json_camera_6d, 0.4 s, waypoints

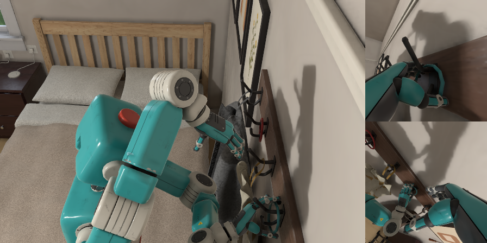R 65 51 651, 0 75 66, 100 4 -5, 63, tips 10 -8 81, 14 69 82, 3 70 83, -8 70 80, -19 69 68. L 200 210 748, 99 14 4, -14 99 -7, 63, tips 14 3 82, 14 -76 78, 3 -66 83, -8 -65 80, -18 -74 63. Camera 2312, 0 -75 -66
{"right": {"position": [0.065, 0.051, 0.651], "rotation": [0.062, -0.662, 0.747, 0.998, 0.041, -0.047], "gripper": 0.063, "thumb": [0.010, -0.008, 0.081], "index": [0.014, 0.069, 0.082], "middle": [0.003, 0.070, 0.083], "ring": [-0.008, 0.070, 0.080], "little": [-0.019, 0.069, 0.068]}, "left": {"position": [0.200, 0.210, 0.748], "rotation": [0.047, -0.064, -0.997, -0.136, 0.988, -0.070], "gripper": 0.063, "thumb": [0.014, 0.003, 0.082], "index": [0.014, -0.076, 0.078], "middle": [0.003, -0.066, 0.083], "ring": [-0.008, -0.065, 0.080], "little": [-0.018, -0.074, 0.063]}}

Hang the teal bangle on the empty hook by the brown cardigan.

{"right": {"position": [0.067, 0.051, 0.651], "rotation": [0.061, -0.662, 0.747, 0.998, 0.040, -0.047], "gripper": 0.063, "thumb": [0.010, -0.008, 0.081], "index": [0.014, 0.069, 0.082], "middle": [0.003, 0.070, 0.083], "ring": [-0.008, 0.070, 0.080], "little": [-0.019, 0.069, 0.068]}, "left": {"position": [0.201, 0.210, 0.749], "rotation": [0.048, -0.072, -0.996, -0.136, 0.988, -0.078], "gripper": 0.063, "thumb": [0.014, 0.006, 0.082], "index": [0.014, -0.079, 0.076], "middle": [0.003, -0.069, 0.083], "ring": [-0.008, -0.069, 0.080], "little": [-0.018, -0.077, 0.061]}}
